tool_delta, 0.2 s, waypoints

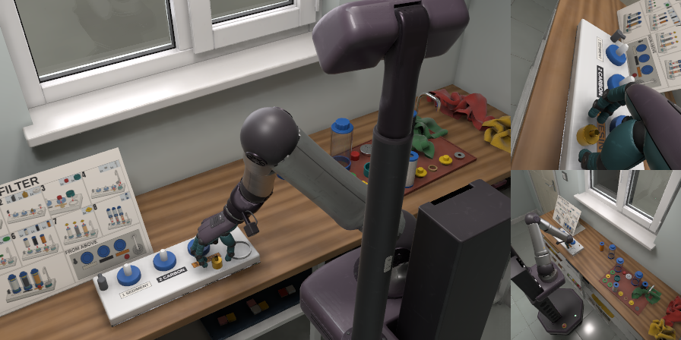R -139 1010 957, 0 100 1, -99 0 -14, 43, tips 14 18 124, 24 76 125, 7 76 125, -10 40 63, -22 39 58. Base. Camera 1868, -2 61 79, 100 4 0

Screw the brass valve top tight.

R501498501500501465499t500500500i500500500r500500501l500500500 B500500500
